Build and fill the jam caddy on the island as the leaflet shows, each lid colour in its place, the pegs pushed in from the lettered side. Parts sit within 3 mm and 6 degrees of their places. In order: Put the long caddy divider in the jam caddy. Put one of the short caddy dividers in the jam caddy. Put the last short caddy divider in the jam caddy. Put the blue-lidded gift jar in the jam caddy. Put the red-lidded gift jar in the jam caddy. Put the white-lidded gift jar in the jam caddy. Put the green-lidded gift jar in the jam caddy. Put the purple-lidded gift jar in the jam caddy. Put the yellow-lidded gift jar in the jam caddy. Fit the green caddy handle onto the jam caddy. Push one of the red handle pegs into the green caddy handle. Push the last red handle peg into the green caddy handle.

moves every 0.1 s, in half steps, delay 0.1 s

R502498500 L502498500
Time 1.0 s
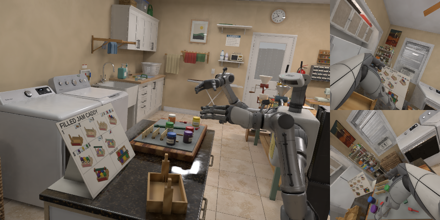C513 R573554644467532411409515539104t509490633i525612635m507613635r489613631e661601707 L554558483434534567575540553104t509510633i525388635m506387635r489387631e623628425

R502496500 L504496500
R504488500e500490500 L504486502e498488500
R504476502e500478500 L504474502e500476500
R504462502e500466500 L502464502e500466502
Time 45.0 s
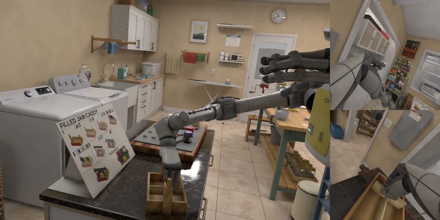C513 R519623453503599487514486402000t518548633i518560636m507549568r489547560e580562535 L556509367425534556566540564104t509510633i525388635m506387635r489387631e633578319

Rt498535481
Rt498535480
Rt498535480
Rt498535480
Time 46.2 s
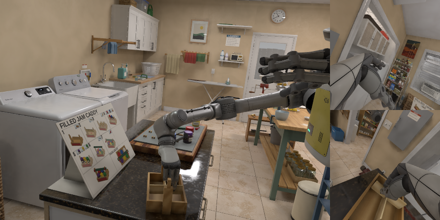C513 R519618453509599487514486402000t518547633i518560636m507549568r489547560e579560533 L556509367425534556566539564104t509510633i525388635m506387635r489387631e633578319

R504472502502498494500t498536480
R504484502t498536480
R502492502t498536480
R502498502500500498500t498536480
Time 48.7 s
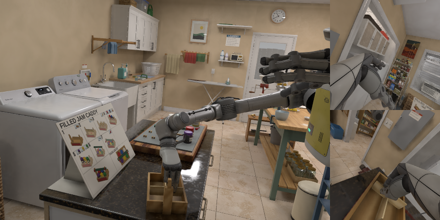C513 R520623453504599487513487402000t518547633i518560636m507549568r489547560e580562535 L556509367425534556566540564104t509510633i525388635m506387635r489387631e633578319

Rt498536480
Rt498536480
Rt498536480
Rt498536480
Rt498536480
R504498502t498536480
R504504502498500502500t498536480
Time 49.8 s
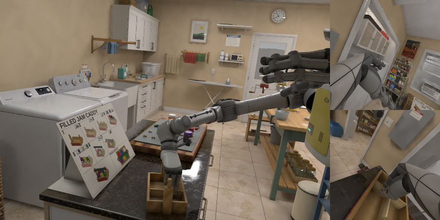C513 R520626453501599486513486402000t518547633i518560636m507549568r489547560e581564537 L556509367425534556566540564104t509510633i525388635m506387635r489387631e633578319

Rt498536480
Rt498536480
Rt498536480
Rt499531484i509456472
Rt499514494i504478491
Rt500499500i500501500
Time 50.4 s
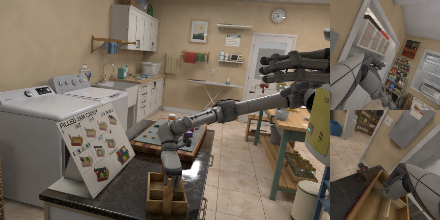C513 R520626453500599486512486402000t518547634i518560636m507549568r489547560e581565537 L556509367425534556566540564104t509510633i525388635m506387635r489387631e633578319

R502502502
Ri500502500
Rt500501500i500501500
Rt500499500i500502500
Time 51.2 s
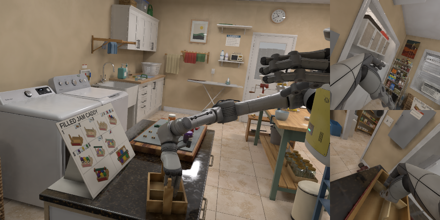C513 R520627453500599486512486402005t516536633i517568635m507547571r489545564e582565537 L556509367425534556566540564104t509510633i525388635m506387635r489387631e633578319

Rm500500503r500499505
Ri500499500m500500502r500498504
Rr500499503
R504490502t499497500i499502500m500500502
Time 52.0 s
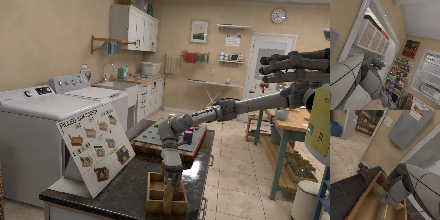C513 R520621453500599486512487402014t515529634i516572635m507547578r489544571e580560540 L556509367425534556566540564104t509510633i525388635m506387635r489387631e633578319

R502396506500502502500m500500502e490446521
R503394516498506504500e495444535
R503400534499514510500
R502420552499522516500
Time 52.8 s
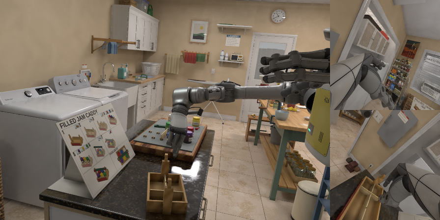C513 R519591468480597488491486401015t515529634i516572635m507547580r489544571e587545567 L556509367425534556566540564104t509510633i525388635m506387635r489387631e633578319

R501496568498532522500
R504498570498530522500
R502498574496532520500
R500500580493534517500
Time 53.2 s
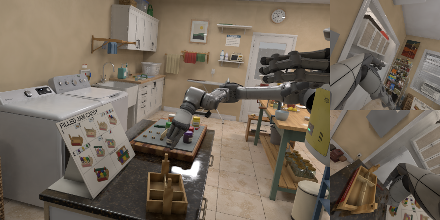C513 R518590484462592494469481407015t515529634i516572635m507547580r489544571e598551580 L556509367425534556566540564104t509510633i525388635m506387635r489387631e633578319

R497500585489534515500
R497500587487534513500
R495500587485536513500
R495502587485536511500
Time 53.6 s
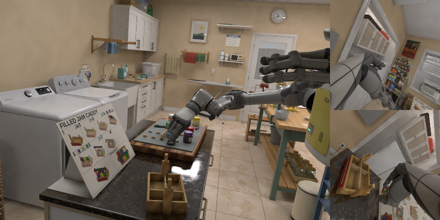C513 R516590501452588496450469419015t515529634i516572635m507547580r489544571e610563589 L556509367425534556566540564104t509510633i525388635m506387635r489387631e633579319

R495504589485536509500
R495504589485536507500
R493504591484536503500
R493506591484536497500
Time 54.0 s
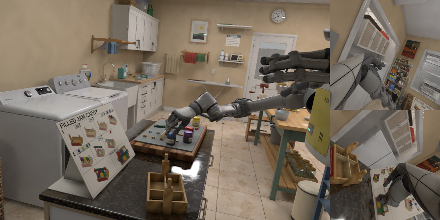C513 R515590516448585498436459435015t515529634i516572635m507547580r489544571e622574593 L556509367425534556566540564104t509510633i525388635m506387635r489387631e634579319

R493506591483534493500
R493506589483534489500
R491506589485534489500e519504511
R493504585485534487500e515500509
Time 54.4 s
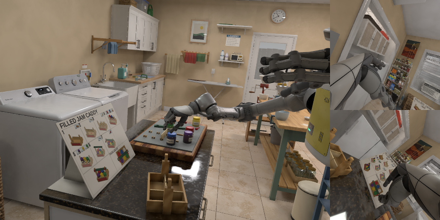C513 R513591534452588499420457458015t515529634i516572635m507547580r489544571e629577595 L556509367425534556566540564104t509510633i525388635m506387635r489387631e633579319

R493506585487534487500e509496507
R492504581487534485500
R492506579490534481500
R492502575492532479500
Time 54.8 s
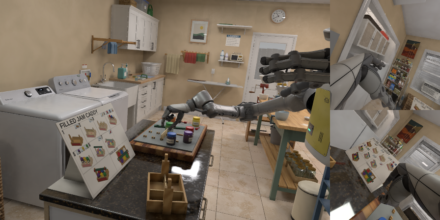C513 R512593551462592500409462482015t515529634i516572635m507547580r489544571e630575597 L556509367425534556566540564104t509510633i525388635m506387635r489387631e633579319

R492504573494532478500
R494506571494532478500
R494506569494530476500
R494508569494530476500
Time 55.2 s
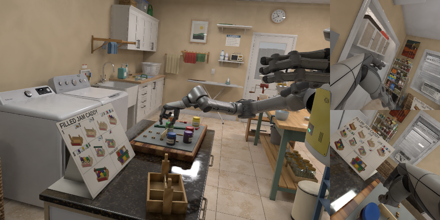C513 R510594566477597502403477505015t515529634i516572635m507547580r489544571e626571597 L556509367425534556566540564104t509510633i525388635m506387635r489387631e633579319

R494514569496530476500
R493528561496528480500
R496542546499520484500
R498548528499512490500
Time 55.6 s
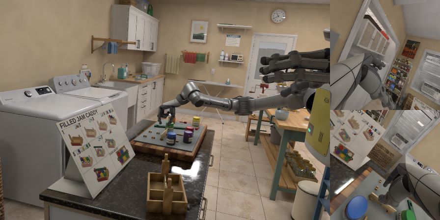C513 R509599579493600501403493525015t515529634i516572635m507547580r489544571e621569595 L556509367425534556566540564104t509510633i525388635m506387635r489387631e633579319

R501540514
R502526506
hold
hold
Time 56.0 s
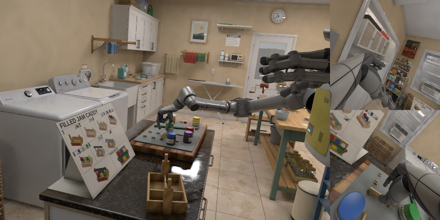C513 R509607582497600501404496529015t515529634i516572635m507547580r489544571e621571594 L556509367425534556566540564104t509510633i525388635m506387635r489387631e633579319

hold
hold
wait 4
R502516500t500501500i500499500
R502532500t501504500i501496500
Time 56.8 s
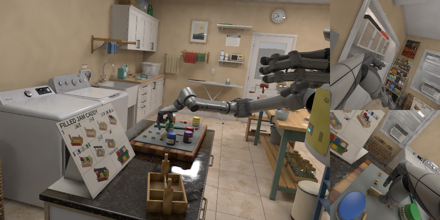C513 R509607582496600501404496528015t515529634i516572635m507547580r489544571e621571593 L556509367425534556566540564104t509510633i525388635m506387635r489387631e633579319

R504538500t501505500i501495500
R504528502t501505500i501495500
R502514502t501504500i500495500
Rt501504500i500495500
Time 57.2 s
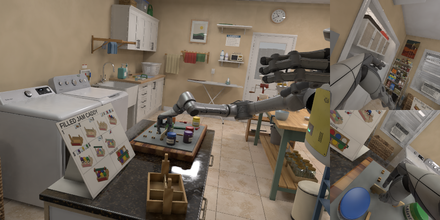C513 R509614582497600501404496528007t516534634i517567636m507547580r489544571e622575592 L556509367425534556566540564104t509510633i525388635m506387635r489387631e633579319

Rt501504500i500495500
Rt501504500i501495500
Rt501504500i501495500
Rt501504500i501495500
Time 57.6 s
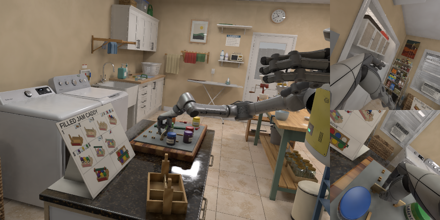C513 R509614582496600501404496528000t517539634i518561636m507547580r489544571e622575592 L556509367425534556566540564104t509510633i525388635m506387635r489387631e633579319

Rt500504500i500495500
Rt501504500
R504496500t502515494i503483493m500500499r500500499
R504482502t504531484i507468481m500500497r500500497
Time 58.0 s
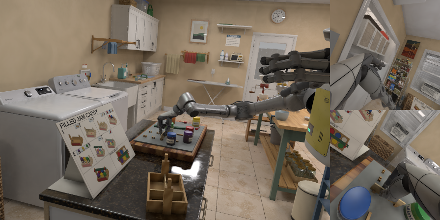C513 R509614582496600501404496528000t517541635i517558636m507547580r489544571e622575592 L556509367425534556566540564104t509510633i525388635m506387635r489387631e633579319

R502462502t506543473i510457469m500500496e493478507
R502436498t506542475i509459471r500500497e489464511
R503420490500496500500t505541475i509458471m500500497r500500497
R506414469500486500500t505540476m500500497r500500497
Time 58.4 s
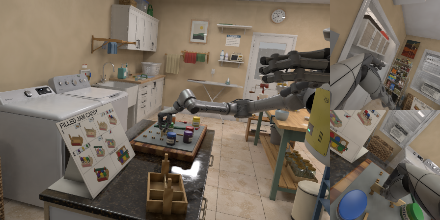C513 R509605581496600501404496528000t518544633i518557635m507547576r489544568e621569595 L556509367425534556566540564104t509510633i525388635m506387635r489387631e634579319

R508416449500476500500t505540476i510457471m500500497r500500497
R508442431500466500500t505539477m500500497r500501497
R508470425498462500500t505539477m500500497r500501497
R510488421498460500500t505539477m500500497r500501497
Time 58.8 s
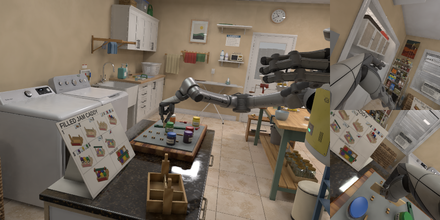C513 R510591570496600501401495510000t518545633i518557635m507547572r489544564e619564595 L556509367425534556566540564104t509510633i525388635m506387635r489387631e633579319

R510494421498460500500t505539477m500500497
R509496419498460500500t505539477m500501498r500501498
R509498419498460500500t505539477m500501498
R509498419500462500500t505539477r500502499
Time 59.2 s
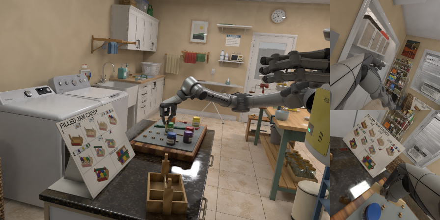C513 R511590554495600500402495482000t518545633i518557635m507547569r489545561e616564594 L556509367425534556566540564104t509510633i525388635m506387635r489387631e633579319

R510496421498462502500t505539477m500501499
R510494421498460502500t505539477
R510496421498460500500t505539477i510457470
R510496421498462500500t505539477
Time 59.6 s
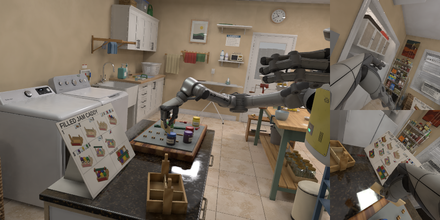C513 R513590537495600498410494456000t518545633i518557635m507549568r489547560e612563590 L556509367425534556566540564104t509510633i525388635m506387635r489387631e633579319

R510496421498462500500t505539477
R510496421498460500500t505539477
R510496421498460500500t505539477
R510494423498462502500t504539477
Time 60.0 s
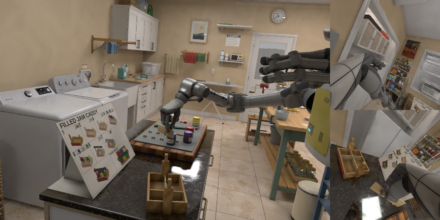C513 R514589520495600496426494433000t518544633i518557635m507549568r489547560e605562584 L556509367425534556566540564104t509510633i525388635m506387635r489387631e633579319

R510496421498462500500t504539477
R510496421498460500500t504539477
R510496421498460500500t504539477
R510494423498462500500t504539477
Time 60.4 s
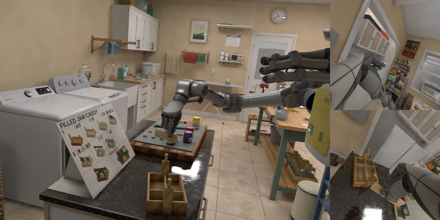C513 R516589504496600495448493415000t518544633i518557635m507549568r489547560e598561576 L556509367425534556566540564104t509510633i525388635m506387635r489387631e633578319

R510494423498462500500t504539477
R510494421498462500500t504539477
R510496421498462500500t504539477
R510500421498462500500t504539477
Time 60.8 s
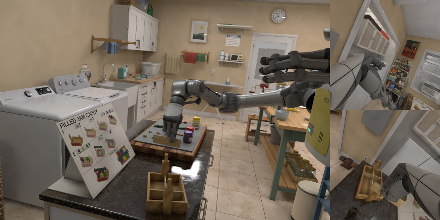C513 R517588487498600493473493404000t518544633i518557635m507549568r489547560e590560565 L556509367425534556566540564104t509510633i525388635m506387635r489387631e633578319

R508508425498462502500t504539477e463486435
R509530433498466500500t504539477e471498436
R507552443498472500500t504539477i510456470
R507572463500482500500t504539477
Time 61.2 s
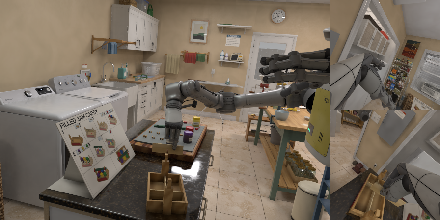C513 R518593472500600491498491400000t518544633i518557635m507549568r489547560e584560552 L556509366425534556566540564104t509510633i525388635m506387635r489387631e633578319

R505578482500490502500t504539477
R504574496t504539477
R504566500t504539477
R502548502t504539477
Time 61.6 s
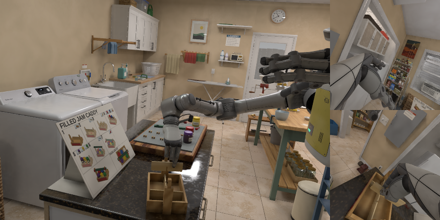C513 R519608468500600491505491400000t518545633i518557635m507549568r489547560e585567548 L556509367425534556566540564104t509510633i525388635m506387635r489387631e633578319

R502530502t504539477i510456469
R504514502t503539477
Rt503539477
Rt503539477
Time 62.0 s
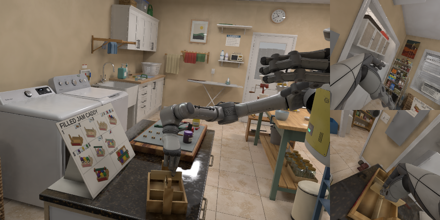C513 R519614468500600491505491400000t518544633i518557635m507549568r489547560e586570547 L556509367425534556566540564104t509510633i525388635m506387635r489387631e633578319

Rt503539477
Rt503539477
Rt503539477
Rt503539477
Rt503538477
Rt503538477
R502500502498500500500t503538478
R502502504496500500500t503538478
R502504504494500500500t503538478
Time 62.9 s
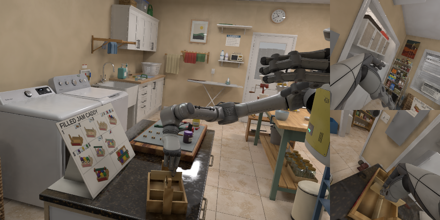C513 R519615468500600491505491401000t518545633i518557635m507549568r489547560e586570547 L556509367425534556566540564104t509510633i525388635m506387635r489387631e633578319

R502504506t503538478
R502506504496500500500t503538478
R504508504t503538478
R504512502t503538478
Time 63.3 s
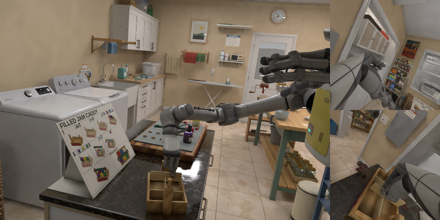C513 R519616468500599488505488401000t518545633i518557635m507549568r489547560e587572548 L556509367425534556566540564104t509510633i525388635m506387635r489387631e633578319

R504516502t503538478
R502520500t503538478
R502524502t503538478
R502522502t503538478
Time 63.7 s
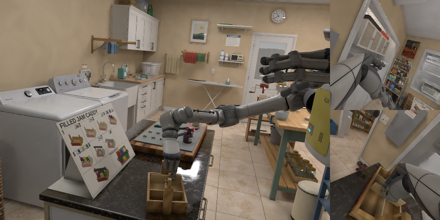C513 R519620468500599488505488401000t518545633i518557635m507549568r489547560e588574547 L556509367425534556566540564104t509510633i525388635m506387635r489387631e633578319

R504516502t503538478
R504508502t502538478
R502502502500500502500t502538478
R502498502t502538478
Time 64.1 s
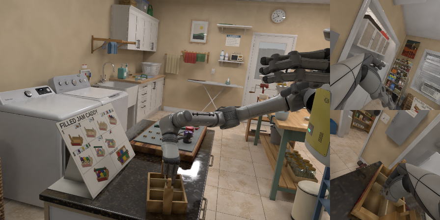C513 R519623468500599488505488401000t518544633i518557635m507549568r489547560e588575546 L556509367425534556566540564104t509510633i525388635m506387635r489387631e633578319

Rt502538478
Rt502538478
Rt502538478
Rt502538478i510455468
R502504502500502500500t502538478
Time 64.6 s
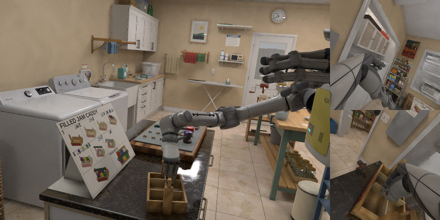C513 R519623468499599488505488401000t518544633i518557635m507549568r489547560e588575546 L556509367425534556566540564104t509510633i525388635m506387635r489387631e633578319

R504510502t502538478
R504512502498502500500t502538478
R504508500498502500500t502538478
R502504500t502538478
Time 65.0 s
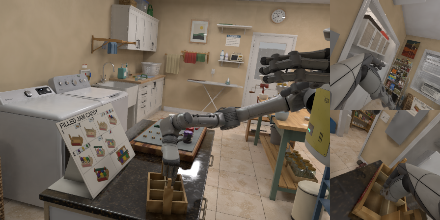C513 R519625468499599487503487401000t518545633i518557635m507549568r489547560e589576546 L556509367425534556566540564104t509510633i525388635m506387635r489387631e633578319

Rt502538478
Rt502538478
Rt502538478
R504498502t501530485i507464478
Rt500511496i502487495
R504500502t500499500i500501500
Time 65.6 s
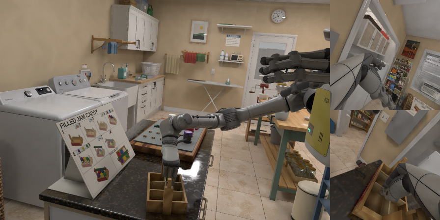C513 R519626468499599487503487401000t518544633i518557635m507549568r489547560e589577546 L556509367425534556566540564104t509510633i525388635m506387635r489387631e633578319

hold
R502500502i500501500
Rt500500499
Rt500498499i500502499
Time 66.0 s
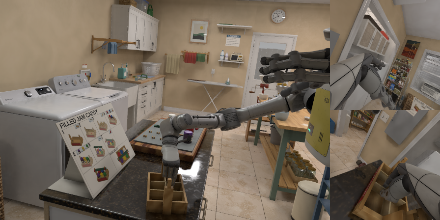C513 R519626468499599487503487401000t517542633i518560636m507549568r489547560e589577546 L556509367425534556566540564104t509510633i525388635m506387635r489387631e633578319

Rt499493500i499507499m500499503r500499503
Rt498489501i498511499m500498505r500497506
Rt498491501i498509500m500499508r500497507
Rt499496501i499504501r500498507
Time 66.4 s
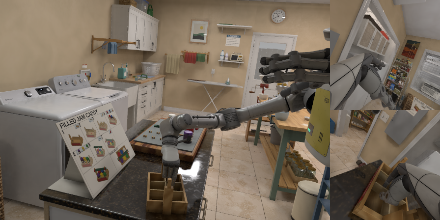C513 R519626468499599487503487401009t516533634i516569635m507547573r489544565e589577546 L556509367425534556566540564104t509510633i525388635m506387635r489387631e633578319

Rm499501504r500499505
Rm499500502
Rt500499500m500500502r500500502
R504488502t499496500i500503500m500500502
R504470502t499493500i500507500m500500502
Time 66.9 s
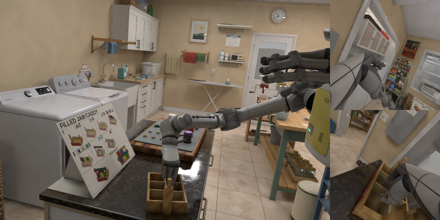C513 R519626468499599487503487401011t515532634i516570636m507547577r489543571e589577546 L556509367425534556566540564104t509510633i525388635m506387635r489387631e633578319

R502446502t499490500i500510500m500500502
R502426502t498489500i500511500m500500502e485462513
R502406504500500502500t498489500i500511500
R503394508t499490500i500509500
